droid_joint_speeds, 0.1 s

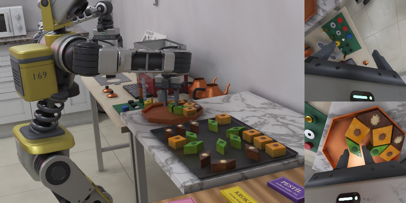R joints 81 11 -91 80 -99 86 34, 466 -1 36, 1 0 -100, 56 -83 0, 39. L joints 112 74 -91 122 -74 103 -94, 340 301 221, 0 0 -100, -59 81 0, 110. Torso joints 364. Base. Camera -363 -1350 528, 46 84 -29, 86 -50 -7

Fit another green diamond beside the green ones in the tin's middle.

[0.18, 0.20, 0.13, 0.29, 0.15, 0.20, 0.11, 0.65, 0.00, 0.00, 0.00, 0.00, 0.00, 0.00, 0.00, 0.00, 0.000, 0.000, 0.000, 0.00]
